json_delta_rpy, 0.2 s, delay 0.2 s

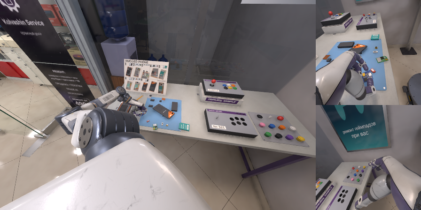R 529 -134 417, 58 58 -57, 73 -68 7, 96, tips 15 -12 123, 21 106 124, 4 106 125, -13 107 122, -28 104 102. L 249 541 57, -8 -49 -87, -93 34 -11, 13, tips 17 -27 107, 17 -65 108, 6 -44 65, -10 -41 58, -22 -41 53. Base. Head 57 46. Camera 93 68 671, 37 58 -72, 84 -54 0

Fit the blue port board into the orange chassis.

{"left": {"position": {"x": -32.0, "y": 33.6, "z": -1.1}, "rotation": {"roll": 1.6, "pitch": -0.6, "yaw": -6.8}, "grip": 0.00}}
